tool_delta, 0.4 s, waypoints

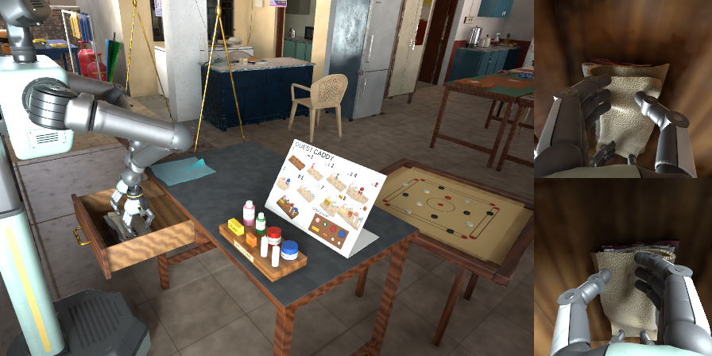R -485 861 1219, 1 100 -2, -79 0 -61, 33, tips 0 -26 145, 23 25 146, 0 25 147, -23 25 146. L -597 856 1353, -23 95 -19, 76 30 58, 34, tips 0 26 145, 23 -25 147, 0 -25 147, -23 -25 147. Base. Camera 1565, 2 45 89, 100 -4 0

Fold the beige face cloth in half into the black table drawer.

R501500502500500500501t500500500i500499500m500500499r500500500 L499500502500500500501t500500500i500500500m500500500r500500500 B500500500
